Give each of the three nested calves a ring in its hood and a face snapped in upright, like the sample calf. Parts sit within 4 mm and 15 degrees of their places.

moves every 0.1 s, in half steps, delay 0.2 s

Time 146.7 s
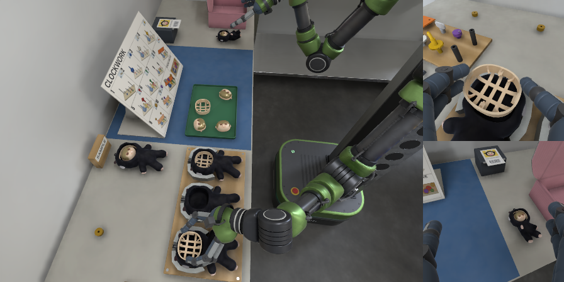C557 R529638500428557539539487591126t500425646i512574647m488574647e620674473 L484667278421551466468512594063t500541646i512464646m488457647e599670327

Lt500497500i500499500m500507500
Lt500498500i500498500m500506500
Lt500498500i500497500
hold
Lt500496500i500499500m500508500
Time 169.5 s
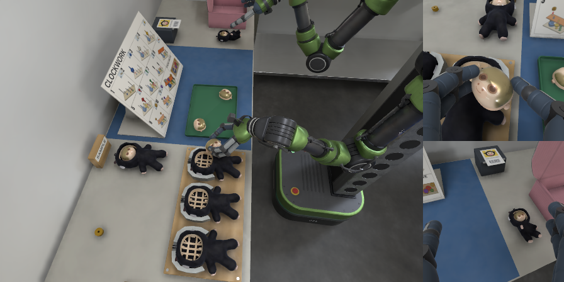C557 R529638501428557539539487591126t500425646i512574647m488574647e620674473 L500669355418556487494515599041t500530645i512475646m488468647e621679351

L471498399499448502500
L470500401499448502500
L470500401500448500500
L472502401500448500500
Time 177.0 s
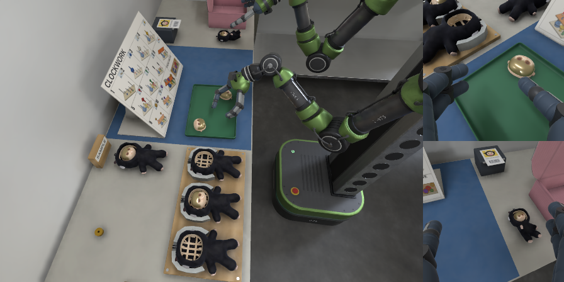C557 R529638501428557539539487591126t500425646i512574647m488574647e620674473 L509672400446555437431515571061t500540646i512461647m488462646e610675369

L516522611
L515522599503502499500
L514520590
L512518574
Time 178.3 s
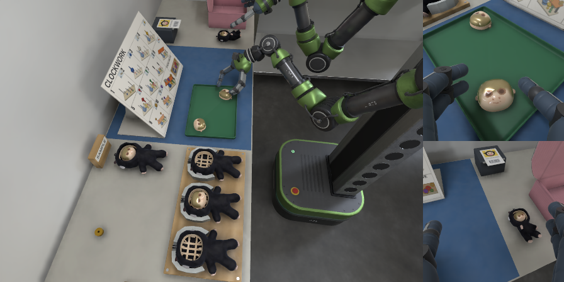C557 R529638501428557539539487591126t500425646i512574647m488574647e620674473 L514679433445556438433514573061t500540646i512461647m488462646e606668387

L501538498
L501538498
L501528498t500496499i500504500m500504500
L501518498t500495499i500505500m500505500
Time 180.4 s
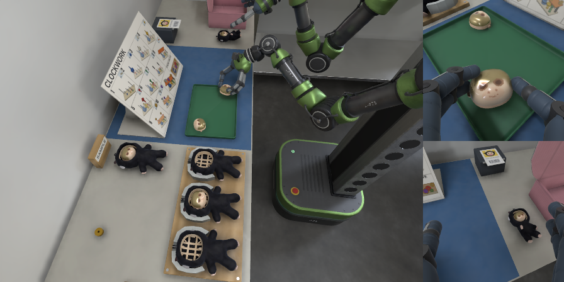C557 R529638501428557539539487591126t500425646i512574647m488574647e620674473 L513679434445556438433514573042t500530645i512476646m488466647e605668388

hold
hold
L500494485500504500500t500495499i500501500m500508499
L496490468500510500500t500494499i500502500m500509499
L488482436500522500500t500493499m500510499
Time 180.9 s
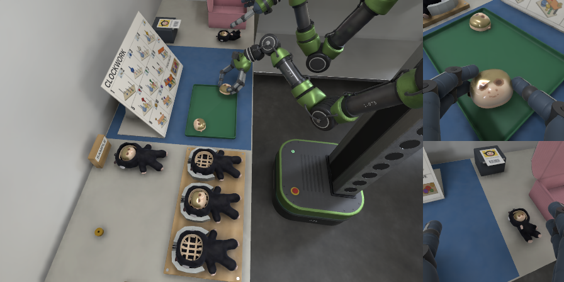C557 R529638501428557539539487591126t500425646i512574647m488574647e620674473 L513678434444556438433514573044t500531645i512474646m488466647e605668388

L481476410500532500500
L476470386500540500500t500494499m500509499
L475464374500544500500t500496500i500499500m500508499
L473462367500546500500t500497500
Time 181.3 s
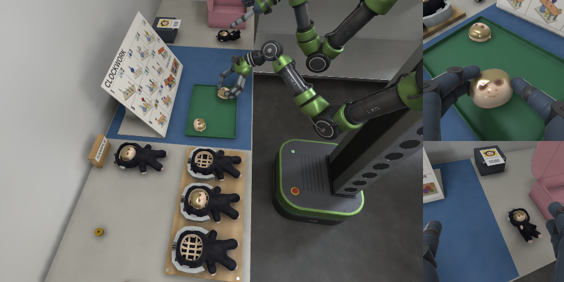C557 R529638501428557539539487591126t500425646i512574647m488574647e620674473 L511676424438556446443514581042t500530645i512475646m488466647e608671380

L473462367500546500500i500498500m500507499
L472468365501546503500t500497499m500506499
L472474365501546503500
L472484365499546502500
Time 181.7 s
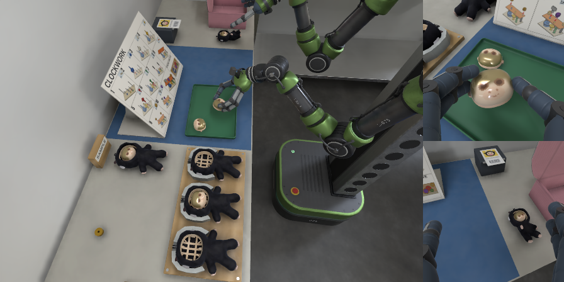C557 R529638501428557539539487591126t500425646i512574647m488574647e620674473 L506670403426557463465515593044t500531646i512474646m488466647e614677365

L470490364499546502500t500496499m500507499
L470494364499548502500t500494499i500502500m500508499
L470496364501548503500t500493499
L471498367500548500500
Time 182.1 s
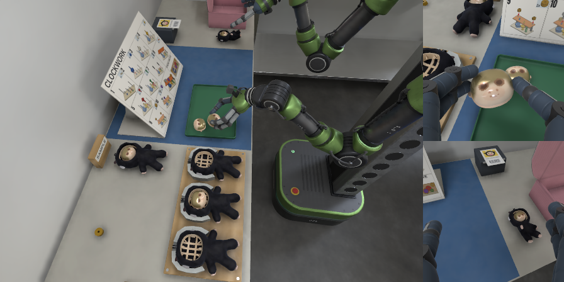C557 R529638501428557539539487591126t500425646i512574647m488574647e620674474 L500668382419557483490515598044t500531645i512473646m488466647e619678355

L472500371500546500500t500494499
L473504383500544500500t500496499i500499500
L478508397501542503500t500497499m500507498
L485508422501534503500t500498500m500507499
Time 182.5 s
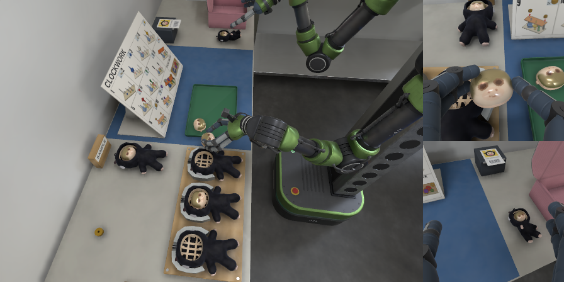C557 R529638501428557539539487591126t500425646i512574647m488574647e620674474 L495669361418557505516514598043t500530645i512475646m488466647e614677350

L490506446500524500500i500498500m500506499
L495502470500514500500t500495499i500499500m500507499
Lt500494499i500501500
Lt500493499m500507499
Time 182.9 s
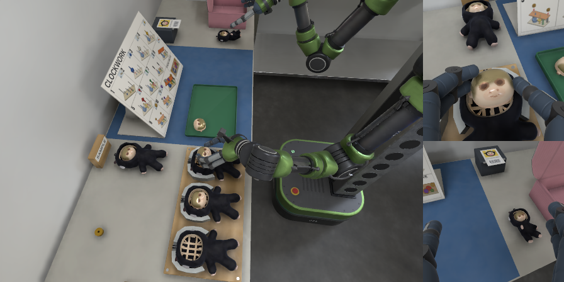C557 R529638500428557539539487591126t500425646i512574647m488574647e620674474 L492670349420556521534514593044t500532645i512474646m488466647e606675344

Lm500508499
Lt500494499
Lt500496499m500508499
Lt500497499i500499500m500507499
Li500498500
Lt500497500m500506499
Li500499500m500507499
Lt500495499i500501500m500508499
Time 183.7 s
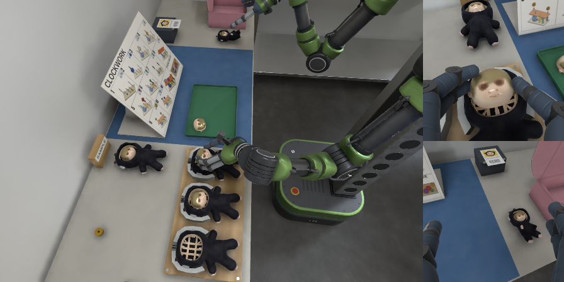C557 R529638501428557539539487591126t500425646i512574647m488574647e620674473 L492670348420556522536514592044t500531645i512474646m488466647e604675342

Lt500494499i500502500
hold
Lt500495499i500501500
Lt500496499m500507499
L504502502t500497500i500498501m500506499
L504510502500502500500
L504520502t500498500i500498500
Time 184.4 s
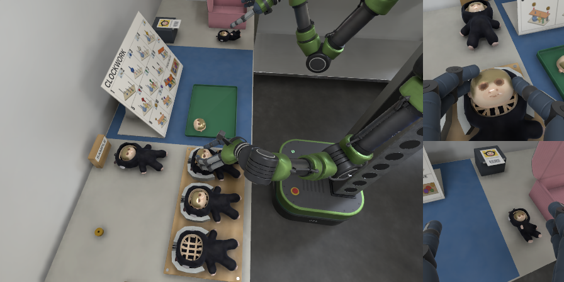C557 R529638501428557539539487591126t500425646i512574647m488574647e620674473 L492670348420556522536514592043t500531645i512475646m488466647e604675342

L502528501m500505499
L502528501
L502522501
Lt500499500m500502500
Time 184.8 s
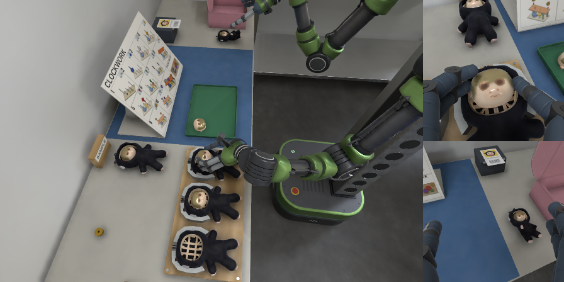C557 R529638501428557539539487591126t500425646i512574647m488574647e620674473 L492673348420556523536514592045t500532646i512473646m488466647e605675343

L501504498t500499500m500500501
L500500496t500502500i500499500m500498500
L500498496t500503500i500497500m500497500
L502490496t500505500i500495500m500496499
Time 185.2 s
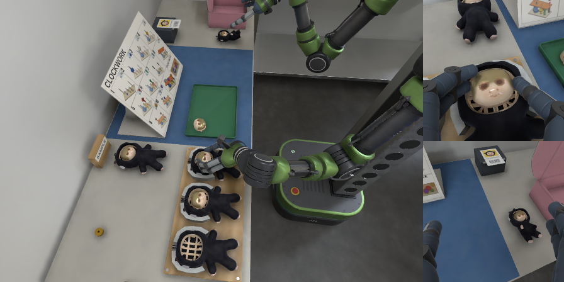C557 R529638501428557539539487591126t500425646i512574647m488574647e620674473 L492676348420556523536514592046t500532646i512473646m488465647e606675343

L501480498t500508500i500489501m500493500
L503468499m500495500
L502462501i500492500m500498500
L502466501
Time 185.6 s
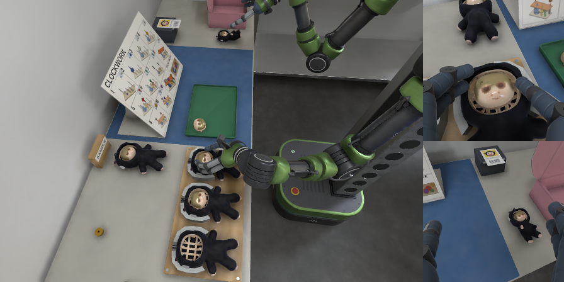C557 R529638501428557539539487591126t500425646i512574647m488574647e620674473 L492674347421556523536514592058t500538646i512466647m488460647e606675343

hold
hold
hold
hold
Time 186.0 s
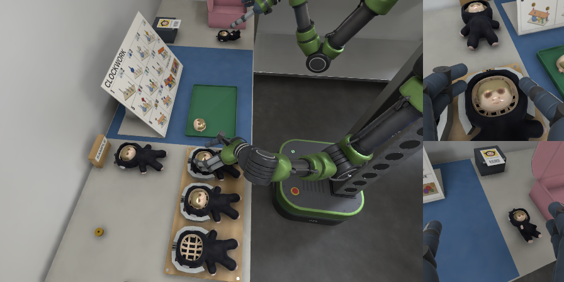C557 R529638501428557539539487591126t500425646i512574647m488574647e620674473 L492670348420556523536514592064t500541646i512460646m488459647e604674342

L499498491
L496496479
L492494462
L490494450
L491498449
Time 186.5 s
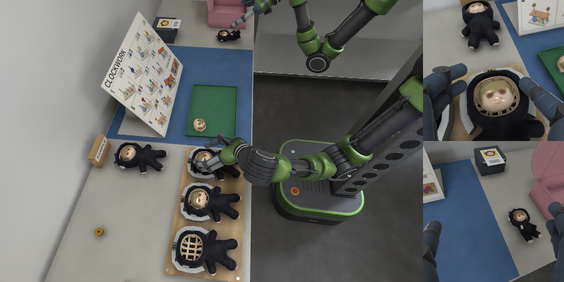C557 R529638501428557539539487591126t500425646i512574647m488574647e620674473 L492669346421556523536514592064t500541646i512460646m488459647e603674342

L492506458
L495512472
L497518486
L500520494
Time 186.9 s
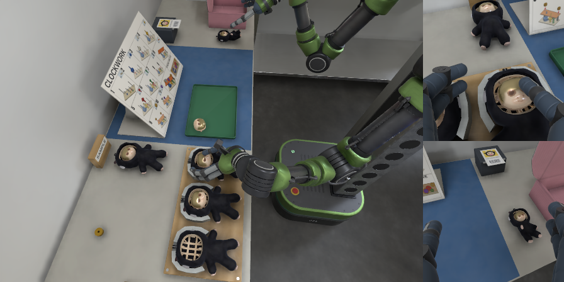C557 R529638500428557539539487591126t500425646i512574647m488574647e620674473 L490669339421556523536514592064t500541646i512460646m488459647e600673339

L503522499
L503522499
L501520498
L501518498
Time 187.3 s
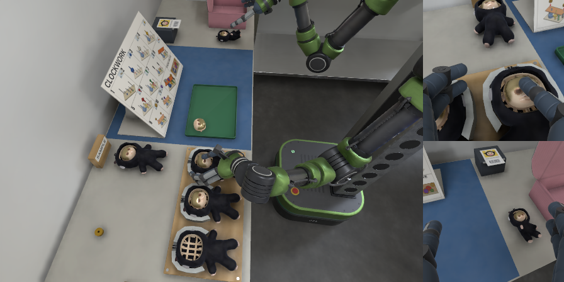C557 R529638501428557539539487591126t500425646i512574647m488574647e620674473 L490672337420556523536514592064t500541646i512460646m488459647e601673338

hold
Lt500502499
Lt500502500
hold
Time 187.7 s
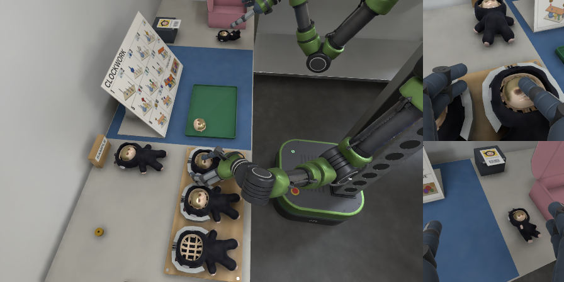C557 R529638501428557539539487591126t500425646i512574647m488574647e620674473 L490672337420555524536513592063t500540646i512460646m488459647e601673338

Lt500502500
L502504501
L502486501t500502500
L502474501t500499501i500501500m500501500
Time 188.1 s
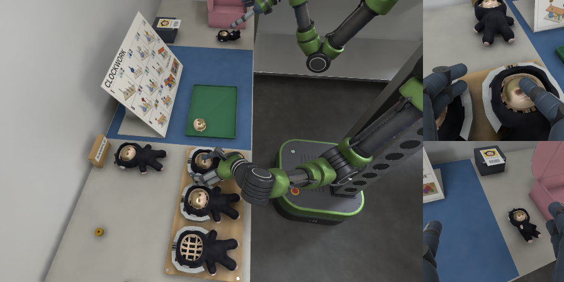C557 R529638501428557539539487591126t500425646i512574647m488574647e620674473 L490673337420555524536513592064t500541645i512460646m488459647e601673338

L501470503t500494500i500504500m500504499
L501466518497504501500t500490500i500507500m500507499
L501466539497506501500t500490499i500507499m500507499
L498470566499512502500t500502500i500499500m500500501
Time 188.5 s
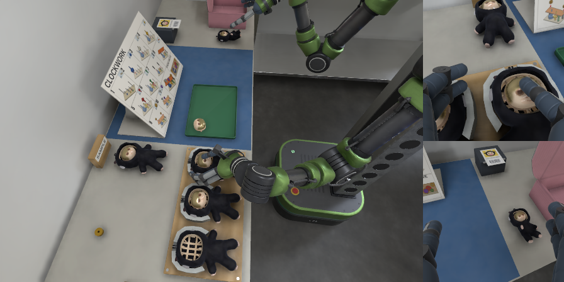C557 R528638500428557539539487591126t500425646i512574647m488574647e620674473 L489670337421556523536513592062t500540645i512461646m488460647e600673338

L496478594500516500500t500505501m500498501
L495490615500518500500t500506501i500497501
L495504626500520500500
L496518628500522500500
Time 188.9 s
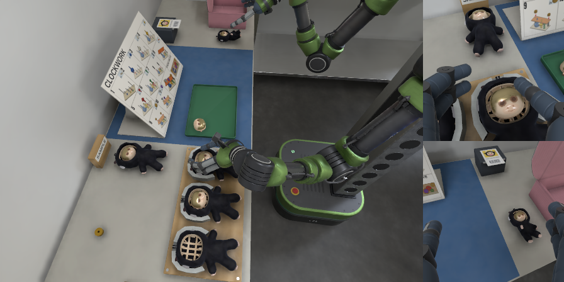C557 R529638500428557539539487591126t500425646i512574647m488574647e620674473 L489666344421556526540514591052t500534645i512465646m488465647e598672340

L495534626500522500500
L494544623500522500500
L495548620499522502500
L496548609502522501500
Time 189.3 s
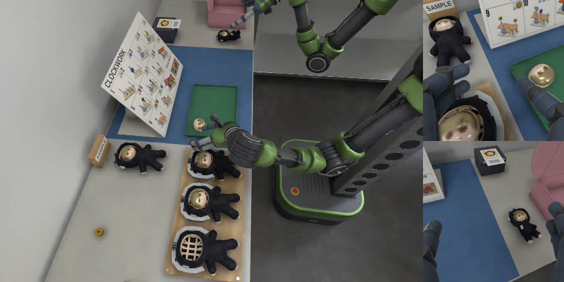C557 R529638501428557539539487591126t500425646i512574647m488574647e620674473 L488668366425556535551514585058t500538646i512463647m488463647e597672345

L497544594502522501500
L497536575500518500500
L499526554500514500500
L501516533
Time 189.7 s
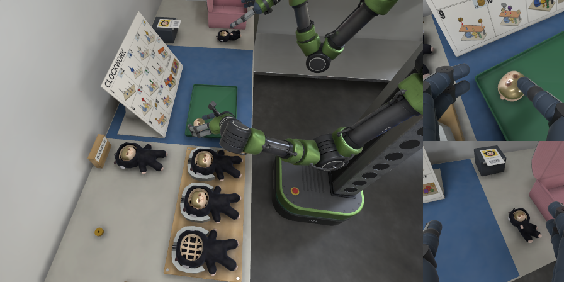C557 R529638501428557539539487591126t500425646i512574647m488574647e620674473 L487675385430556544561514578058t500538646i512463647m488463647e596672350

hold
hold
hold
hold
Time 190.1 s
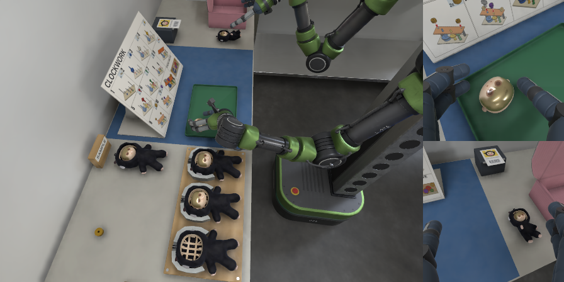C557 R529638501428557539539487591126t500425646i512574647m488574647e620674473 L487679392433556548565514574058t500538646i512463647m488463647e595672351

L500506500
L502516501499502502500
L502530501
L504540502
L502538501
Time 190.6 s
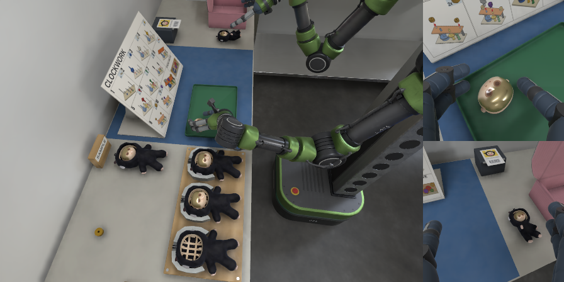C557 R529638501428557539539487591126t500425646i512574647m488574647e620674473 L487680392433556549566514574058t500538646i512463647m488463647e595672351

L502530501t500496500i500504500m500505500
Lt500495500i500505500
L502508501t500495500i500505500m500506500
Lt500495500i500505500m500506500
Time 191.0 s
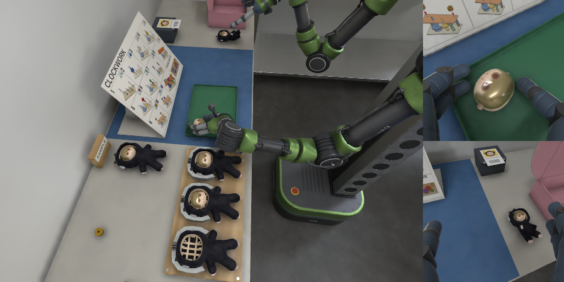C557 R529638501428557539539487591126t500425646i512574647m488574647e620674473 L487686392433556549566515574057t500538646i512463647m488464647e597672352

Lt500498500i500502500m500502500
Lt500495499i500504499m500504499
Lt500492498i500505498m500506498
Lt500491498i500506499m500508498
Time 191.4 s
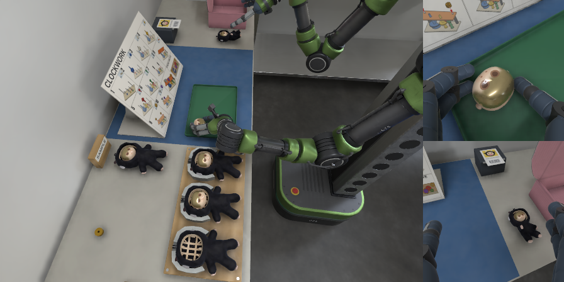C557 R529638501428557539539487591126t500425646i512574647m488574647e620674473 L487687393433556549566515574047t500533646i512469647m488469647e597672352

Lt500491498i500505499m500509498
L503492499i500504500m500510498
L503482499m500511498
L503464499t500493499
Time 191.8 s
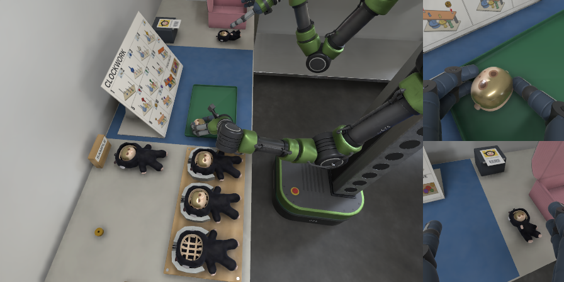C557 R529638501428557539539487591126t500425646i512574647m488574647e620674473 L487687393433556549566515574042t500530645i512474646m488468647e597672352

L500452500
L500452500t500494499m500509499
L500462500
L502476501t500495499i500499500m500508499
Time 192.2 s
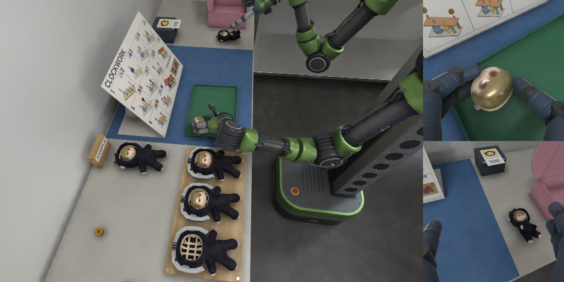C557 R529638501428557539539487591126t500425646i512574647m488574647e620674473 L487683393433556549566515574040t500530645i512476646m488468647e596672352

hold
hold
Lt500496499i500499500
Lm500509498
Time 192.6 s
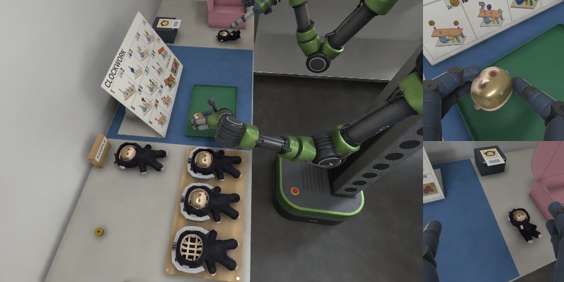C557 R529638501428557539539487591126t500425646i512574647m488574647e620674473 L487679393433556549566515574041t500530645i512476646m488468647e595672352

hold
L503498508500496500500t500495499i500501500m500510498
L507496525500492500500t500493499m500510498
L510496554500482500500t500492499i500502500
L516494587500472500500m500511498
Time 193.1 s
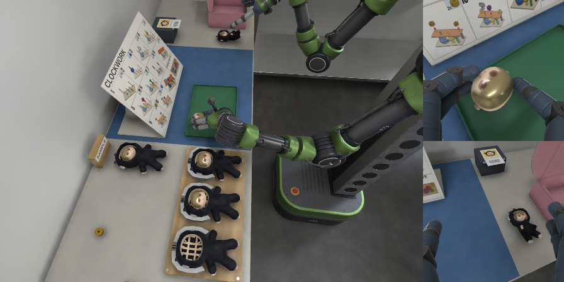C557 R529638501428557539539487591126t500425646i512574647m488574647e620674473 L487678393432556548565515574041t500531645i512475646m488469647e595672352

L518502601500464500500t500493499m500510498
L519512599502460501500
L517528574501458503500t500495499i500499500m500508498
L511542546501460503500t500496500m500508499
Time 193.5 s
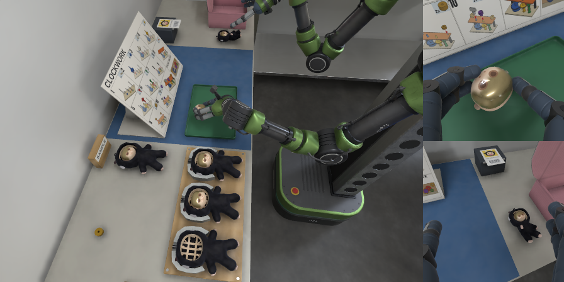C557 R529638501428557539539487591126t500425646i512574647m488574647e620674473 L488678406426556537553515583040t500530645i512476646m488469647e599673356

L507544520499468502500i500498500m500507499
L504536506500478500500
L502524501500486500500t500498499i500499500m500504499
L501510498t500500499i500501500m500500499
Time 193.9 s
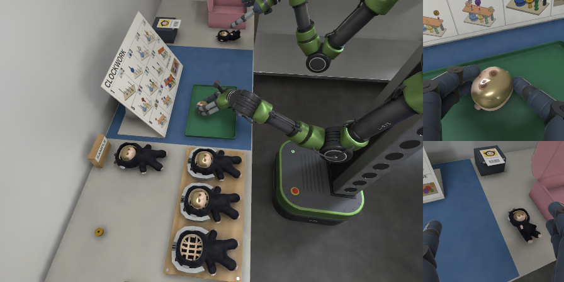C557 R529638501428557539539487591126t500425646i512574647m488574647e620674473 L490685413420556521534515593042t500531646i512475646m488468647e607675359

Lt500501500i500499500m500498500
Lt500503500i500498500m500497500
L502490496t500504500i500496500m500496500
L502478496t500508500i500489500m500493500
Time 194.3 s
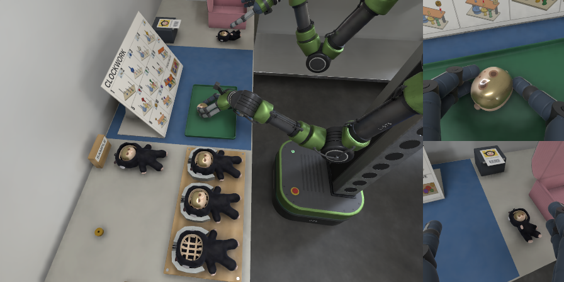C557 R529638501428557539539487591126t500425646i512574647m488574647e620674473 L490687413419556517530515594044t500532645i512475646m488467647e608676360

L501464498t500506500i500489501m500496500
L501456498
L501462498
L501474498i500498500
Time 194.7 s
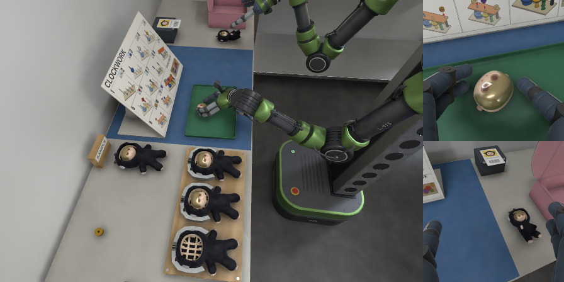C557 R529638501428557539539487591126t500425646i512574647m488574647e620674473 L490684413419556517530515594058t500539645i512465646m488462647e608676360

hold
hold
hold
hold
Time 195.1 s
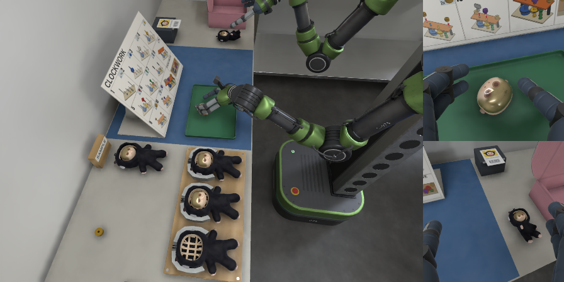C557 R529638501428557539539487591126t500425646i512574647m488574647e620674473 L490680413419556517530515594060t500539645i512462647m488462647e606675360

hold
L503500499502506501500
L503498499502512501500t500497500i500503500m500503500
L502500496501524503500t500496500
L502498496500534504500t500497500m500503500
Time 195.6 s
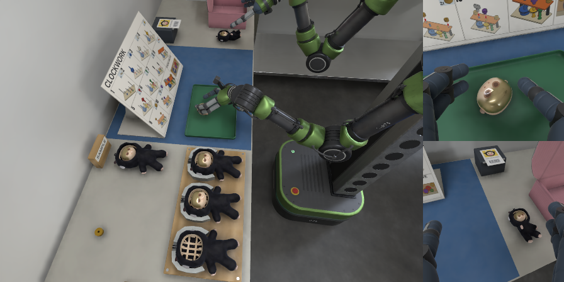C557 R529638501428557539539487591126t500425646i512574647m488574647e620674473 L490680413419556518531515594060t500539645i512462647m488462647e606675360

L502498496502544505500t500497500i500503500m500503500
L502496494502548505500t500499500i500501500m500501500
L500496494502548505500t500501500
L500496496502546505500t500501500
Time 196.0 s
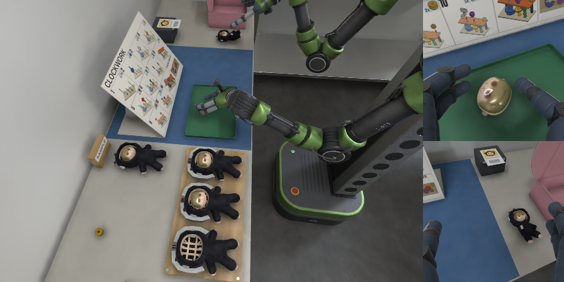C557 R529638501428557539539487591126t500425646i512574647m488574647e620674473 L490680413423554534548515586053t500536645i512465647m488465647e604675359

L502498496501538503500
L501498498501528503500
hold
L503498499
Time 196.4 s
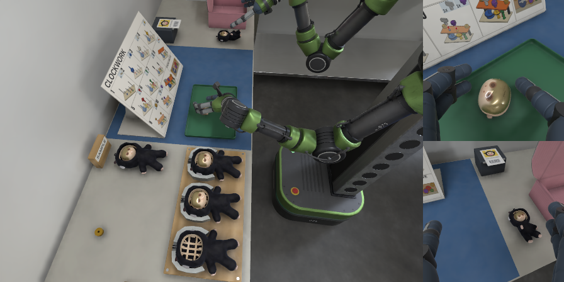C557 R529638501428557539539487591126t500425646i512574647m488574647e620674473 L490680413432552552567516572054t500536645i512465647m488465647e598673357

hold
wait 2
L501506498
L501516498
L501530498
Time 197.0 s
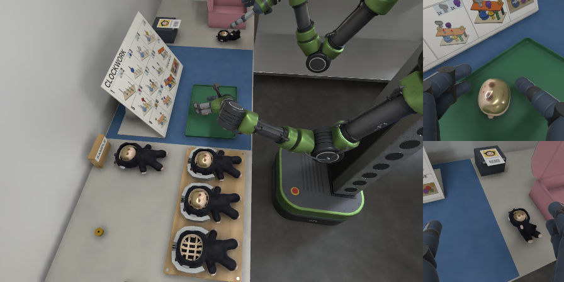C557 R529638501428557539539487591126t500425646i512574647m488574647e620674473 L490679413434551555571516569054t500536645i512465647m488465647e596672357

L501538498
L501536498
L501528498t500496500i500504500m500504500
L503516499t500495500i500505500m500505500
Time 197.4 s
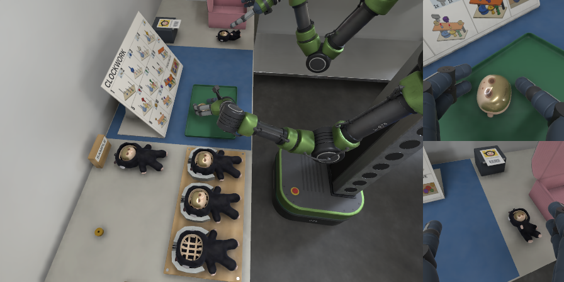C557 R529638501428557539539487591126t500425646i512574647m488574647e620674473 L490683413434551555571516569054t500536645i512465647m488465647e597672357

L503510499t500495500i500505500m500505500
Lt500495500i500505500m500505500
Lt500495500i500505500m500505500
Li500503499m500503499
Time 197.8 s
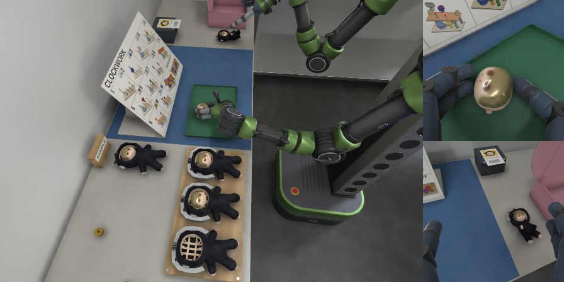C557 R529638501428557539539487591126t500425646i512574647m488574647e620674473 L490687413434551555571516569046t500532645i512469647m488469647e598673357

Lt500494499i500504499m500505499
Lt500492498i500505499m500507498
L501498498i500504499
L501490498t500491498i500505499m500510498
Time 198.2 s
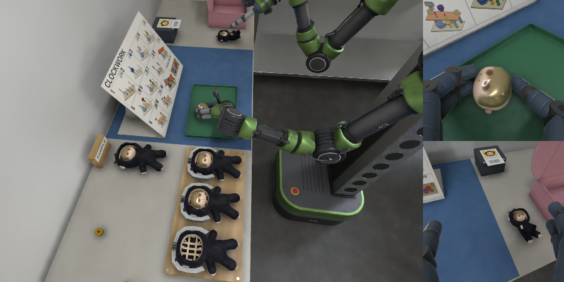C557 R529638501428557539539487591126t500425646i512574647m488574647e620674473 L490687413434551555571516569040t500529646i512474646m488470647e598673357

L501480498t500493498i500503499
L502464501t500495499i500501500m500509499
L502454501
L502454501
